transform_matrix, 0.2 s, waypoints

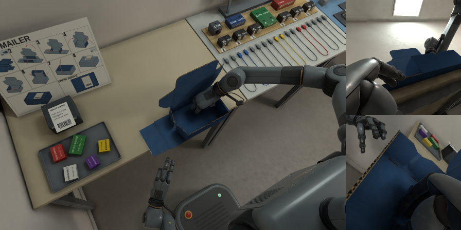R 520 -77 869, 10 1 -100, 10 99 2, 17, tips 17 31 123, 25 64 124, 6 66 124, -13 40 66. L 374 164 775, 70 -66 -26, -20 17 -97, 96, tips 17 11 122, 29 -105 124, 6 -106 125, -13 -40 67. Base. Camera 213 315 1791, 34 -26 -90, -49 -87 7
right matrix: -0.990 0.102 0.099 0.520 0.103 0.995 0.007 -0.077 -0.098 0.017 -0.995 0.869; gripper: 0.017; thumb: 0.017 0.031 0.123; index: 0.025 0.064 0.124; middle: 0.006 0.066 0.124; ring: -0.013 0.040 0.066
left matrix: -0.685 -0.198 0.701 0.374 -0.729 0.169 -0.664 0.164 0.013 -0.965 -0.260 0.775; gripper: 0.096; thumb: 0.017 0.011 0.122; index: 0.029 -0.105 0.124; middle: 0.006 -0.106 0.125; ring: -0.013 -0.040 0.067
base: 0.000 0.000 0.000

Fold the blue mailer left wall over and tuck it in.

right matrix: -0.990 0.102 0.094 0.520 0.102 0.995 -0.002 -0.081 -0.094 0.007 -0.996 0.861; gripper: 0.021; thumb: 0.017 0.028 0.123; index: 0.025 0.065 0.125
left matrix: -0.685 -0.199 0.701 0.409 -0.729 0.169 -0.664 0.166 0.014 -0.965 -0.261 0.781; gripper: 0.081; thumb: 0.017 0.002 0.124; index: 0.028 -0.094 0.125; middle: 0.006 -0.095 0.125; ring: -0.013 -0.040 0.066
base: 0.000 0.000 -0.001
